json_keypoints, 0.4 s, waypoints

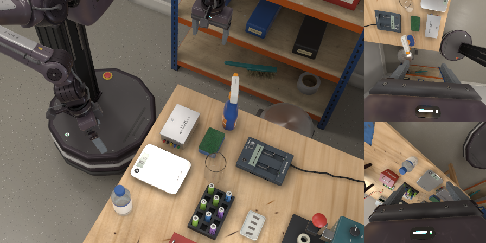R 350 -441 264, 33 -2 -94, -66 71 -25, 110. L 532 -53 410, 0 -1 -100, -100 -5 0, 84. Camera 894 -1031 1643, -21 46 -86, 90 44 1
{"right": {"points": [309.9, -438.7, 377.4, 392.8, -487.1, 280.3, 307.3, -394.6, 248.2]}, "left": {"points": [531.3, -51.8, 530.2, 479.8, -55.4, 410.1, 583.7, -50.1, 410.4]}}

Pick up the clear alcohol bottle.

{"right": {"points": [303.3, -455.4, 330.7, 409.7, -488.2, 251.8, 307.6, -429.7, 196.7]}, "left": {"points": [524.9, -62.3, 522.2, 491.0, -40.3, 402.0, 559.8, -84.9, 402.4]}}
